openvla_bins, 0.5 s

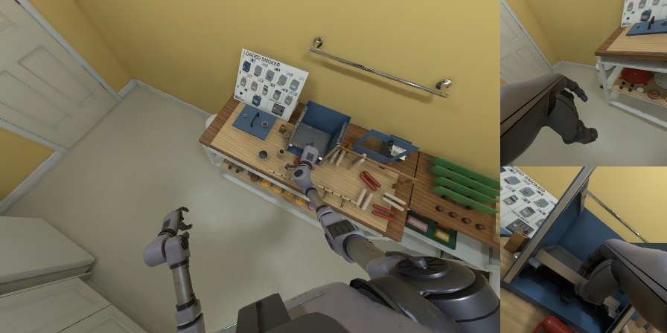R 318 -96 943, 27 -26 93, 33 -88 -34, 12, tips 15 32 123, 22 60 125, 5 60 124, -12 42 57, -28 39 51. L -291 241 774, 25 25 94, 45 83 -34, 36, tips 15 -11 124, 24 -81 126, 5 -43 74, -11 -40 66, -27 -38 59. Base. Camera 935, 0 -36 -93

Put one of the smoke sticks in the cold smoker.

127 125 113 128 128 128 53 128 130 129 127 127 128 128 127 129 128 128 132 128 127 131 128 128 128 128 128 128 96 128 128 128 128 128 128 128 128 128 128 128 128 128 128 128 128 128 128
